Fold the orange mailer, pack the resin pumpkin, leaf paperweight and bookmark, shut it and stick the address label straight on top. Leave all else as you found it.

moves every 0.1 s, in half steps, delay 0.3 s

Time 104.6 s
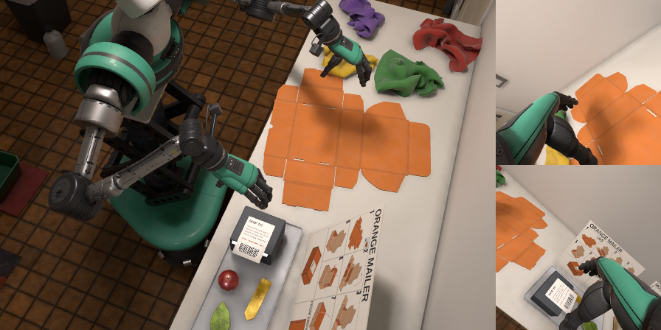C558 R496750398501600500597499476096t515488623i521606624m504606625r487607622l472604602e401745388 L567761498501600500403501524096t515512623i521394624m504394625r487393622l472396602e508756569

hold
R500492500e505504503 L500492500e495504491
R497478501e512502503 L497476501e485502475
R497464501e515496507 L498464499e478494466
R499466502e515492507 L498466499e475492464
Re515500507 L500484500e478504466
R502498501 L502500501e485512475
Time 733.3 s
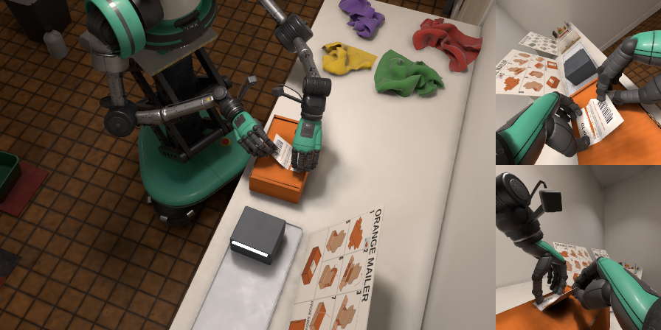C558 R516785453574549453495434425000t514545622i520552624m504551624r488550621l472551609e399801489 L535792448504600500523500597040t515481624i521426625m504426625r487424622l472423609e533769551

Rt514524486i499478487m500492495
Rt514526485i499477486
Rt514522488i499478487m501494497
Rt513518491i498480489m501496498 Li501498500m501498500
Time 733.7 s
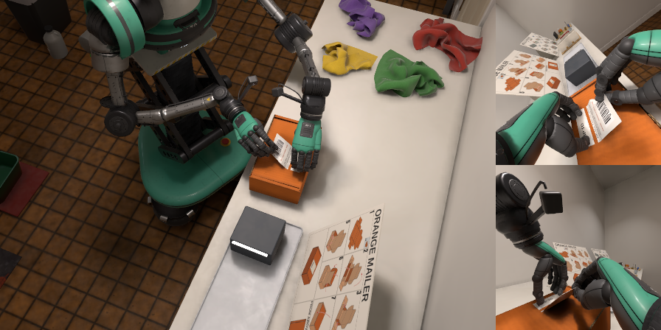C558 R516785453574549453495434425000t514546622i520552624m504551624r488550621l472551609e400801489 L535792448504600498523501597039t515481624i521426625m504426625r487424622l472423609e532769551

Rt513521489i498478488m502495498
Rt513525486i498476486m501493496
L500516500
Rm501492495
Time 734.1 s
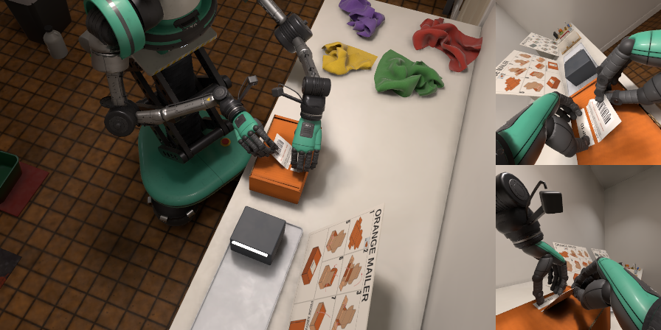C558 R516785453574549453495434425000t514546622i521552624m503551624r488550621l472551609e400801489 L535792448504600499523501597040t515481624i521426625m504425625r487424622l472423609e532769551

Rt511520490i498481489m501494497 Li501498501
Rt504508497i499492497m501498499
Rt500499500i500501500m500501500 Lm499499501
Rt500499500i500501500m500501500r500502500l500502500
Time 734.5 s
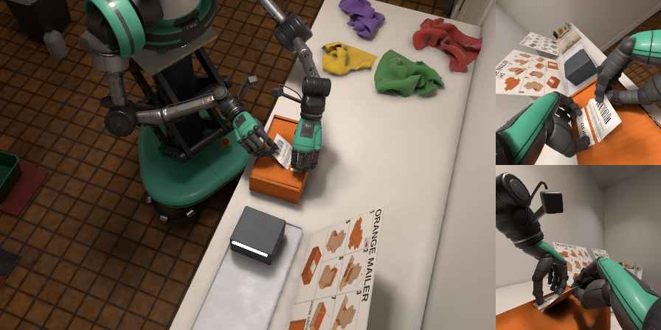C558 R516785453574549453495434425000t514547622i521552624m503551623r488550621l472551609e400801489 L535792448504600499523500597040t515481624i521426625m505425625r487424622l472423609e532769551

Rt501498500i500502500m500501500r500503500l500503500 Lm499500501
Rt501497500i500502500m500501499r500503500l500503500 Li501497501
Rt501493501i500505500m500505500r500506500l500506500
Rt502488502i500508500m500508500r500509500l500508500
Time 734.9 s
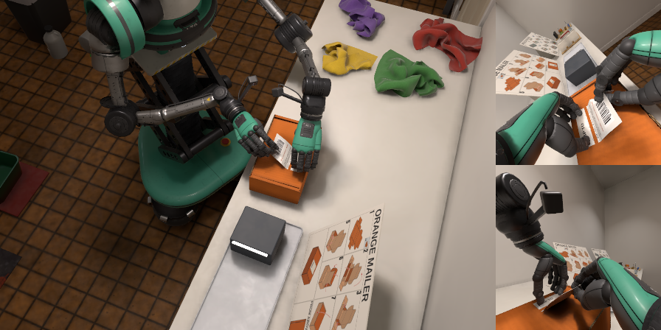C558 R516785453574549453495434425000t513546622i522554624m503554624r488551621l472552609e400801489 L535792448504600499523501597040t515481624i521426625m504425625r487424622l472423609e532769551

Rt502485503m501507501r500509500 Li500496501
Rt503485503i499503501m501503501l500506500 Lt501499501
Rt503487503l500504500
R502498496t504489502 Li500495500
